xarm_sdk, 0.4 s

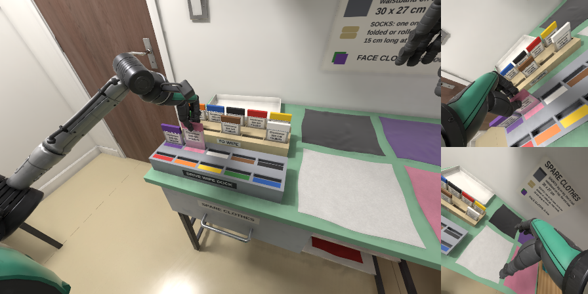R 511 -145 1129, 0 0 -100, 100 0 0, 96, tips 15 -12 123, 21 106 124, 4 106 125, -13 107 122, -28 104 102. L 554 276 941, 8 0 -100, -99 14 -7, 3, tips 16 -35 124, 23 -54 126, 4 -53 125, -12 -51 122, -28 -50 109. Base. Head 20 30. Camera 176 31 1230, 69 30 -66, 33 -94 -7
right.set_servo_cartesian([511.2, -144.8, 1129.4, -180.0, 0.0, 90.0])
right.set_gripper_position(850)
right.move_thumb(14.9, -12.0, 123.1)
right.move_index(21.1, 105.6, 124.2)
right.move_middle(3.9, 106.3, 125.3)
right.move_ring(-12.6, 106.7, 121.6)
right.move_little(-28.2, 104.3, 102.2)
left.set_servo_cartesian([553.8, 275.9, 940.7, -175.7, 0.8, -98.1])
left.set_gripper_position(31)
left.move_thumb(16.2, -35.0, 124.2)
left.move_index(22.9, -54.0, 126.2)
left.move_middle(4.3, -53.0, 124.8)
left.move_ring(-12.1, -50.8, 121.8)
left.move_little(-28.0, -49.9, 109.1)
base.move(0.0, 0.0, 0.0)
head.move(20.0, 29.9)

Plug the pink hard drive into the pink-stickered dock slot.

right.set_servo_cartesian([511.1, -145.0, 1129.4, -180.0, 0.0, 90.0])
left.set_servo_cartesian([554.1, 275.9, 935.1, -175.7, 0.8, -98.1])
left.set_gripper_position(0)
left.move_thumb(18.0, -64.5, 111.1)
left.move_index(19.2, -33.5, 116.6)
left.move_middle(4.4, -47.0, 121.7)
left.move_ring(-11.4, -45.7, 119.4)
left.move_little(-28.0, -50.7, 109.1)
base.move(-0.1, -0.1, 0.0)
